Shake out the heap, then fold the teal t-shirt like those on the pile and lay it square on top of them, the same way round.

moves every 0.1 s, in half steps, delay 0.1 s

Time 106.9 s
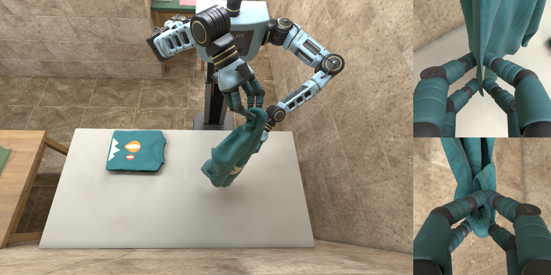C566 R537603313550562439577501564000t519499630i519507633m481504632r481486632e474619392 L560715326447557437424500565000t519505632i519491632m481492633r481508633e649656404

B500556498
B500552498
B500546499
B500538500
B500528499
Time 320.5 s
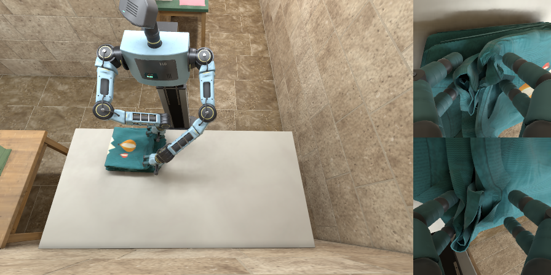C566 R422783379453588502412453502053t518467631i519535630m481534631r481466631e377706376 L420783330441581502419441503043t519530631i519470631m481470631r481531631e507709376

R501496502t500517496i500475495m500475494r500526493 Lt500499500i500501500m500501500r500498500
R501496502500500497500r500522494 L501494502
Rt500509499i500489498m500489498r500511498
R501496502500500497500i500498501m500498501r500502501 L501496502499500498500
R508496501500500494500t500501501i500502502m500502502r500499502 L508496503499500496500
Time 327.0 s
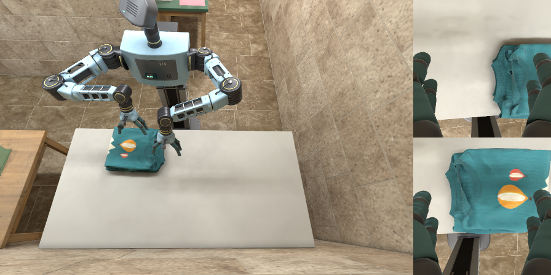C566 R406725359497592461400498503112t518434632i519566631m481566631r481434631e331679395 L455727333493593463400494504112t519565631i519434631m481434631r481567631e530662378

R430436473480500498500 L508438509482498492500
R433440474483500499500 L509442508484498493500
R453456482487500500500 L508458506
R475474490 L507478505495498497500
L504492502
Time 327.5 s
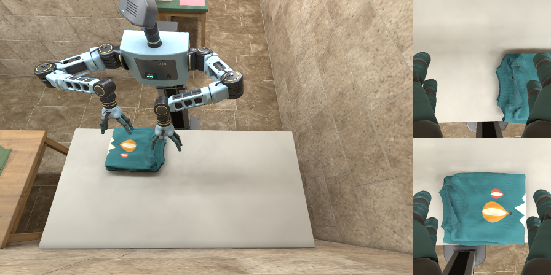C566 R392714353499587451400500503112t518434632i519566631m481566631r481434631e323677408 L456716334498588453400499504112t519565631i519434631m481434631r481567631e531657380

hold
R501500502
hold
hold
hold
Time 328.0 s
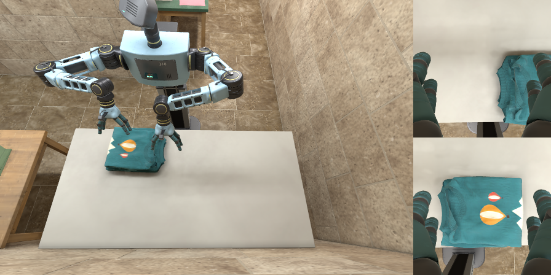C566 R392713353498587450400500503112t518434632i519566631m481566631r481434631e323677408 L456716333499588453400500503112t519565631i519434631m481434631r481567631e530657380

R504498505 L503498503
hold
hold
L503500503
hold
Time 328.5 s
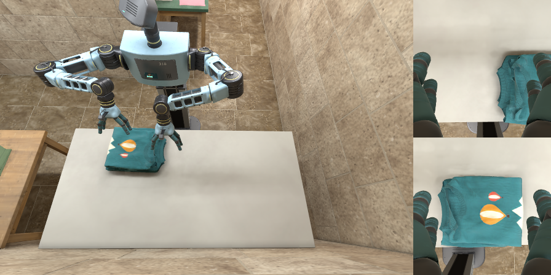C566 R392713353498587450400499503112t518434632i519566631m481566631r481434631e323677408 L457716334499588453400500503112t519565631i519434631m481434631r481567631e530657380

hold
R512522511507500499500t501512500i500488500m500488500r500512500
R524546519513500500500
R535564525517500498500t500509499i500489500m500490499r500511500
R539568530520500499500t500509499i500490499m500491499r500510499
R540570531520500499500t500510500i500489500m500490500r500511500
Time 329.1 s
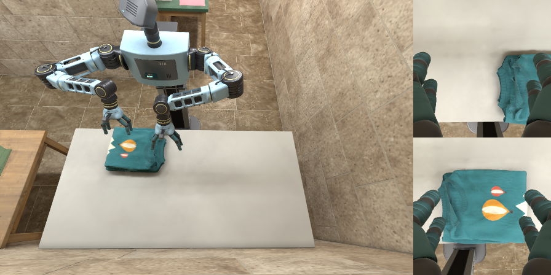C566 R396720356499590456400500503091t519447631i519554631m481554631r481447631e325679403 L457716334499588453400500503112t519565631i519434631m481434631r481567631e531657380

R537570531520500499500t500504501i500494501m500494501r500506501e527518464
R537570531520500499500t500520499i500470497m500469497r500530497
R537570531520500499500t500503499i500497499m500497499r500503499
R539570530520500499500t500502499i500497499m500497499r500503499
R539570530520500499500t500493500i500510500m500510500r500490500
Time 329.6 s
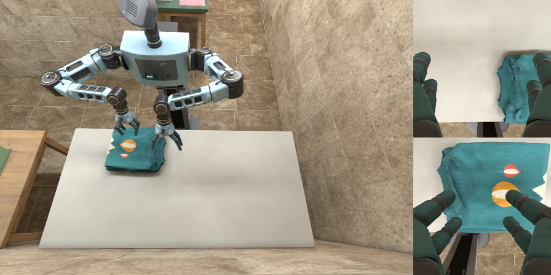C566 R403735362499595469400500503057t519462631i519535631m481536631r481465631e330684396 L457716334499588453400500503112t519565631i519434631m481434631r481567631e531657380

R538570528520500499500t500497500
R537570531520500499500r500495500
R537570531518500500500
R537570531518500500500
R539570530520500499500i500501500
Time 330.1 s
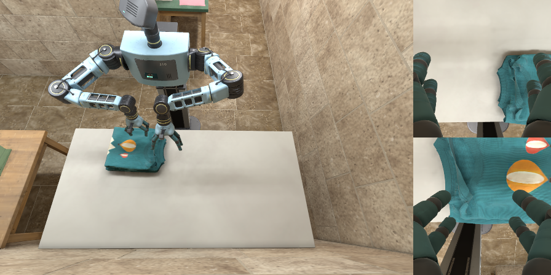C566 R411750368499599483400500503069t519457631i519542631m481543631r481458631e337691390 L457716334499588453400500503112t519565631i519434631m481434631r481567631e531657380

R535568528519500497500
R528562523514500498500
R520554517510500499500
R515548514507500499500
R510544512507500499500
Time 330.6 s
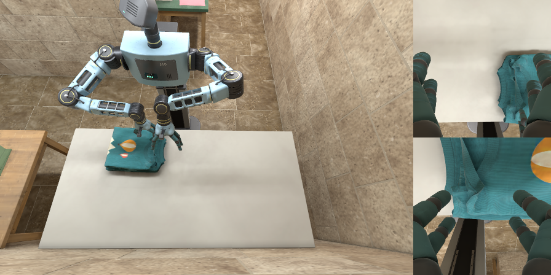C566 R417763373500600494400500503069t519457631i519543631m481543631r481457631e343698387 L457716334499588453400500503112t519565631i519434631m481434631r481567631e531657380

R509544511
R509544511504500499500
R511544509506500500500
R511542509
R507538508504500499500
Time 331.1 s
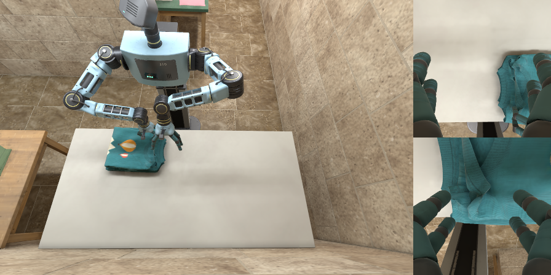C566 R419773374500600499400500503069t519457631i519543631m481543631r481457631e346703387 L457716334499588453400500503112t519565631i519434631m481434631r481567631e531657380

R504534507e507508499
R501528504
R501526502
R500528503
R501526502
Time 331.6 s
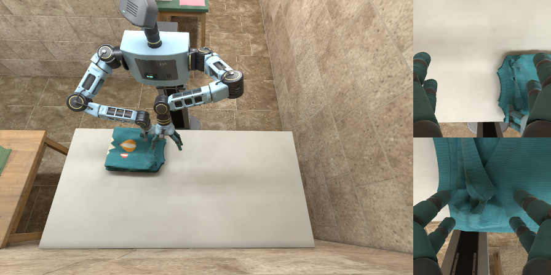C566 R420780375500600500400500503069t519457631i519543631m481543631r481457631e347705387 L457716334499588453400500503112t519565631i519434631m481434631r481567631e531657380

R507518502
R514508501
R520502502
R523500502
R524500500
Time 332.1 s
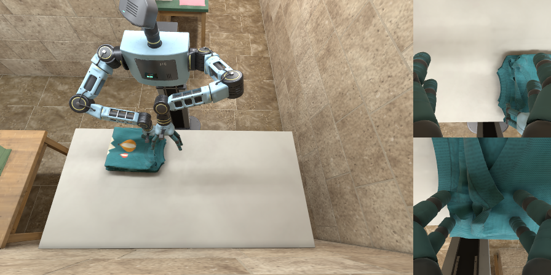C566 R422783375500600500400500503069t519457631i519543631m481543631r481457631e350706386 L457716334499588453400500503112t519565631i519434631m481434631r481567631e531657380

R523498502
R515498503
hold
hold
hold
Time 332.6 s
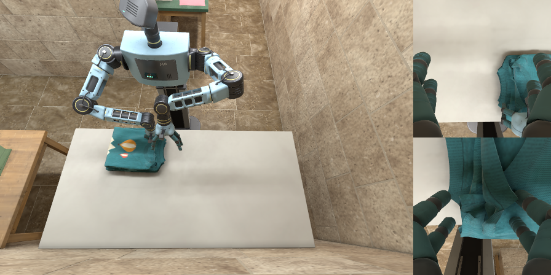C566 R426783375500600500400500503069t519457631i519543631m481543631r481457631e352707385 L457716334499588453400500503112t519565631i519434631m481434631r481567631e531657380

hold
hold
R500500500
R499500498
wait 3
R507498502
R514498501
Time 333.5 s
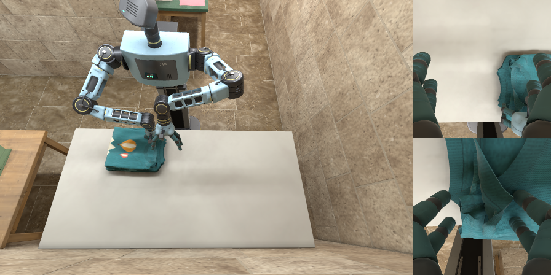C566 R425783375501600500400501503069t519457631i519543631m481543631r481457631e352707385 L457716334499588453400500503112t519565631i519434631m481434631r481567631e531657380

R521498500
R523500502
R524500503
R523500502
R523498502
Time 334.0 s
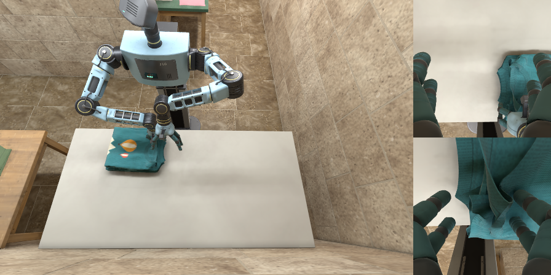C566 R430783374500600500400500504070t519457631i519543631m481543631r481457631e356708383 L457716334499588453400500503112t519565631i519434631m481434631r481567631e531657380

R523498502
R523498502
R523500502i500499500
R523500502
R523500502
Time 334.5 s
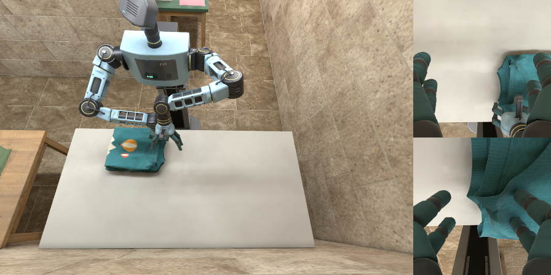C566 R434783374500600500400500503070t519457631i519543631m481543631r481457631e361709382 L457716334499588453400500503112t519565631i519434631m481434631r481567631e531657380

R523500502
R523502502
R523502502
R523504502
R523504502
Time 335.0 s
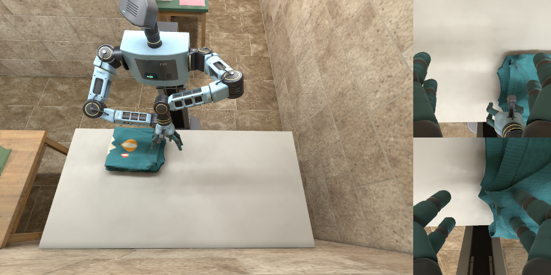C566 R439783374500600500400500503070t519457631i519543631m481543631r481457631e365710381 L457716334499588453400500503112t519565631i519434631m481434631r481567631e531657380

R523504502
R523504502
R521504500
R523502502
R521500500
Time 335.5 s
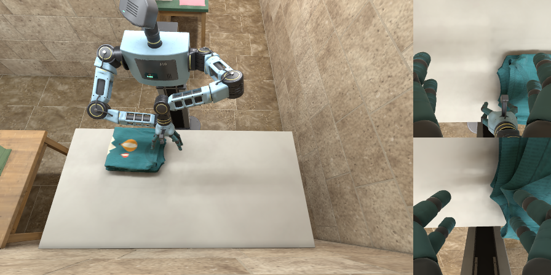C566 R444784374500600500400500503070t519457631i519543631m481543631r481457631e370711380 L457716334499588453400500503112t519565631i519434631m481434631r481567631e531657380

R523500502
R523500502
R523500502
R523500502
R521500500
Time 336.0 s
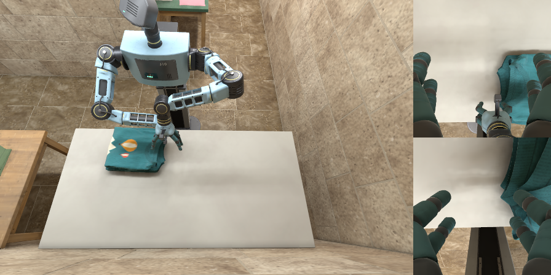C566 R448784374500600500400500503070t519457631i519543631m481543631r481457631e374712379 L457716334499588453400500503112t519565631i519434631m481434631r481567631e531657380

R521498500
R517484501
R511470501
R506458500
R504456499
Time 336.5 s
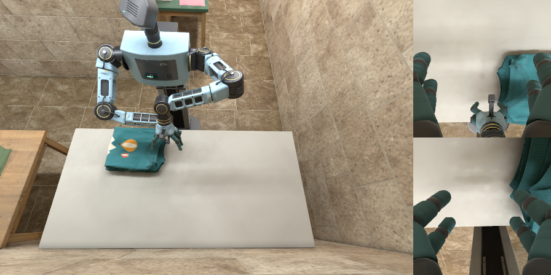C566 R452782374501600500400501504070t519457631i519543631m481543631r481457631e377711378 L457716334498588453400500503112t519565631i519434631m481434631r481567631e531657380

R504454499
R506456500
R503468500
hold
hold
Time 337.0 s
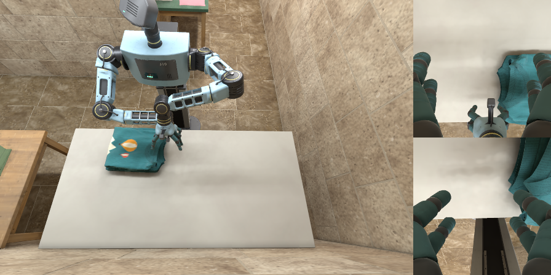C566 R453773373501600500400501503070t519457631i519543631m481543631r481457631e377708377 L457716334498588453400500503112t519565631i519434631m481434631r481567631e531657380

hold
hold
R479476500496500501500t500488500i500512500m500511500r500488500
R459454498491500502500t500477500i500523500m500523500r500477500
R444436496489498502500r500479500
R438432495487498500500
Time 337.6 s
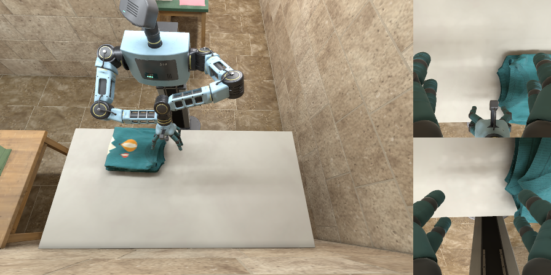C566 R450769373500600497400500503102t519440632i519558632m481558632r481442632e372705376 L457716334498588453400500503112t519565631i519434631m481434631r481567631e531657380

R436430497487498500500
R436428497489500502500t500499500
R436430489487500503500
R432432482484500503500
R431434478483500502500
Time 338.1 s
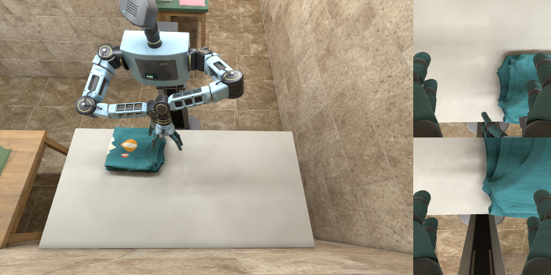C566 R437755371500599488400500503112t519434631i519566631m481566631r481434631e359697378 L457716334498588453400500503112t519565631i519434631m481434631r481567631e531657380

R429436476483500502500
R429436476483500502500 L500498503
R431436475483500502500
R433434474481500503500
R431436475481500503500
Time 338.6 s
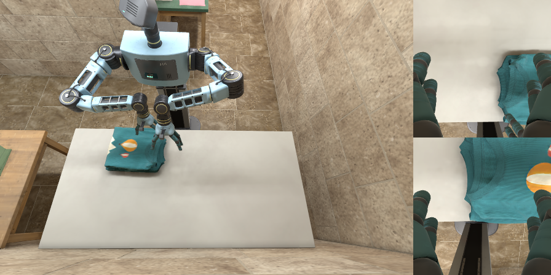C566 R422741365500597476400500502112t519434631i519566631m481567631r481434631e345689383 L457716334498588453400500503112t519565631i519434631m481434631r481567631e531657380

R431436475481502503500
R431436475482500500500
R431436475482500500500
R432436476482500500500
R432436476481502503500
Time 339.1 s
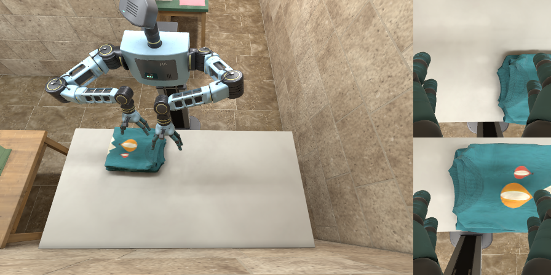C566 R408728359500593463400500502112t519434631i519566631m481567631r481434631e332682394 L457716334498588453400500503112t519565631i519434631m481434631r481567631e531657380

R432436476481502503500
R433436474481500503500
R435438477483500502500
R454456484487500500500
R475476492
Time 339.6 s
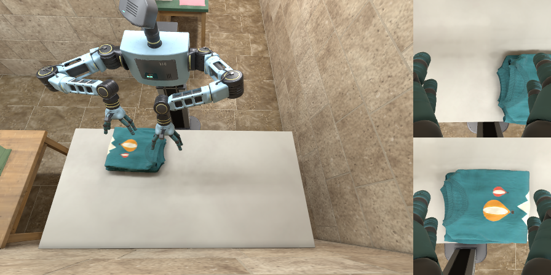C566 R394715354499588452400500503112t519434631i519566631m481567631r481434631e323679407 L457716334498588453400500503112t519565631i519434631m481434631r481567631e531657380

hold
R500496500
hold
hold
hold
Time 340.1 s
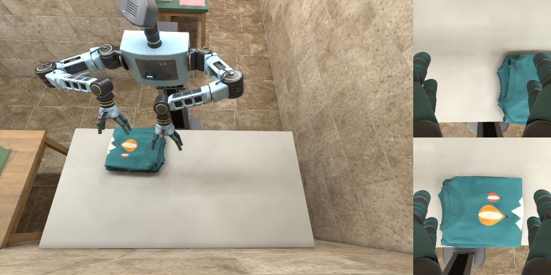C566 R392713353499587450400500503112t519434631i519566631m481567631r481434631e323678408 L457716334499588453400500503112t519565631i519434631m481434631r481567631e531657380

hold
hold
hold
hold
hold
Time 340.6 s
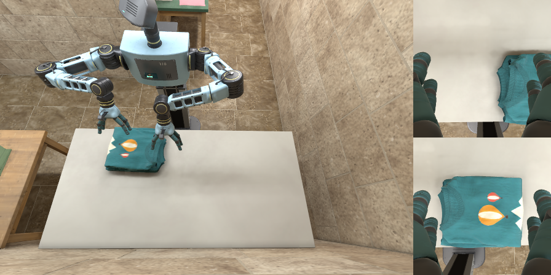C566 R392713353499587450400500503112t519434631i519566631m481567631r481434631e323678408 L457716334499588453400500503112t519565631i519434631m481434631r481567631e531657380

hold
hold
hold
hold
hold
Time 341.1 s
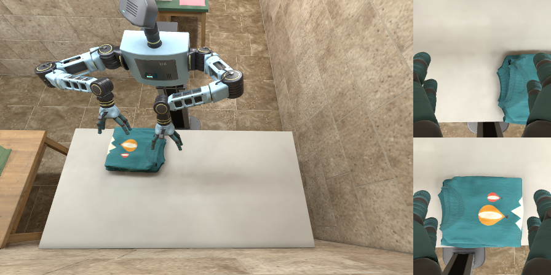C566 R392713353499587450400500503112t519434631i519566631m481567631r481434631e323678408 L457716334499588453400500503112t519565631i519434631m481434631r481567631e531657380

done
